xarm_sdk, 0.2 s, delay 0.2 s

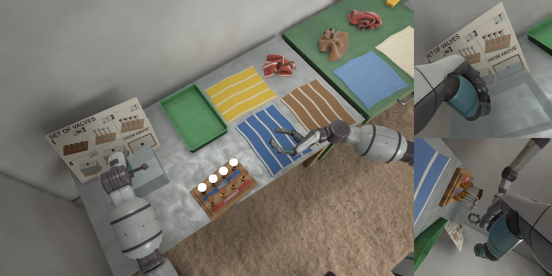R 798 -221 173, 88 47 -1, -47 88 0, 41, tips 21 27 153, 30 88 155, 6 89 154. L 1052 378 189, 0 -1 -100, -100 0 0, 23, tips 21 -34 153, 30 -77 155, 6 -78 155. Base. Camera 526 261 1268, 37 -20 -91, -58 -81 -6
right.set_servo_cartesian([798.3, -221.4, 173.2, 148.9, 89.5, 176.9])
right.set_gripper_position(293)
right.move_thumb(21.2, 26.9, 153.0)
right.move_index(30.2, 88.0, 155.0)
right.move_middle(5.6, 88.7, 154.2)
left.set_servo_cartesian([1052.0, 378.4, 189.2, 179.9, -0.6, -90.2])
left.set_gripper_position(166)
left.move_thumb(21.3, -33.9, 153.0)
left.move_index(30.4, -77.3, 155.0)
left.move_middle(5.6, -77.8, 154.5)
base.move(0.0, 0.0, 0.0)

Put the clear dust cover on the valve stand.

right.set_servo_cartesian([797.6, -221.6, 173.8, 147.0, 89.6, 175.0])
right.set_gripper_position(296)
right.move_thumb(21.1, 27.0, 153.0)
left.set_servo_cartesian([1048.1, 378.0, 204.6, 180.0, -0.5, -90.2])
left.set_gripper_position(60)
left.move_thumb(23.7, -57.8, 145.7)
left.move_index(29.1, -60.0, 149.2)
left.move_middle(6.1, -70.6, 151.5)
